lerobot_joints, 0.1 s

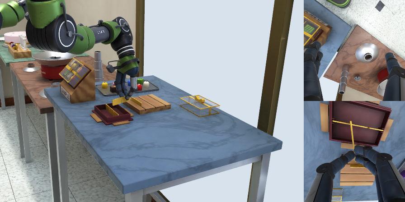R joints -28 4 86 -33 -101 -71, 448 -76 75, 0 10 -99, -11 99 10, 0, tips 0 -7 145, 12 7 146, -12 7 146. L joints 24 -10 121 -41 -104 -107, 339 411 203, 0 0 -100, -34 94 0, 126, tips 0 75 145, 12 -74 147, -12 -74 147. Torso joints 831. Base. Camera -229 -1088 490, 58 74 -34, 79 -61 2
{"right_j1.pos": -28.2, "right_j2.pos": 4.0, "right_j3.pos": 86.2, "right_j4.pos": -32.5, "right_j5.pos": -101.5, "right_j6.pos": -71.5, "right_grip.pos": 0, "right_thumb_x.pos": 0.0, "right_thumb_y.pos": -7.0, "right_thumb_z.pos": 144.6, "right_index_x.pos": 11.5, "right_index_y.pos": 7.3, "right_index_z.pos": 146.1, "right_middle_x.pos": -11.5, "right_middle_y.pos": 7.4, "right_middle_z.pos": 145.9, "left_j1.pos": 23.6, "left_j2.pos": -9.6, "left_j3.pos": 121.1, "left_j4.pos": -41.4, "left_j5.pos": -104.1, "left_j6.pos": -106.7, "left_grip.pos": 100, "left_thumb_x.pos": 0.0, "left_thumb_y.pos": 75.2, "left_thumb_z.pos": 145.4, "left_index_x.pos": 11.5, "left_index_y.pos": -74.1, "left_index_z.pos": 146.5, "left_middle_x.pos": -11.5, "left_middle_y.pos": -74.1, "left_middle_z.pos": 146.5, "t1.pos": 831.1, "forward.pos": 0.0, "left.pos": 0.0, "turn_left.pos": 0.0}

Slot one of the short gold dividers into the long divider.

{"right_j1.pos": -28.5, "right_j2.pos": 1.6, "right_j3.pos": 86.4, "right_j4.pos": -28.8, "right_j5.pos": -107.7, "right_j6.pos": -57.5, "right_grip.pos": 0, "right_thumb_x.pos": 0.0, "right_thumb_y.pos": 1.6, "right_thumb_z.pos": 140.6, "right_index_x.pos": 11.5, "right_index_y.pos": -0.6, "right_index_z.pos": 142.7, "right_middle_x.pos": -11.5, "right_middle_y.pos": 0.7, "right_middle_z.pos": 142.5, "left_j1.pos": 23.6, "left_j2.pos": -9.5, "left_j3.pos": 121.0, "left_j4.pos": -41.4, "left_j5.pos": -104.1, "left_j6.pos": -106.7, "left_grip.pos": 100, "left_thumb_x.pos": 0.0, "left_thumb_y.pos": 75.2, "left_thumb_z.pos": 145.4, "left_index_x.pos": 11.5, "left_index_y.pos": -74.1, "left_index_z.pos": 146.5, "left_middle_x.pos": -11.5, "left_middle_y.pos": -74.1, "left_middle_z.pos": 146.5, "t1.pos": 831.1, "forward.pos": 0.0, "left.pos": 0.0, "turn_left.pos": 0.0}
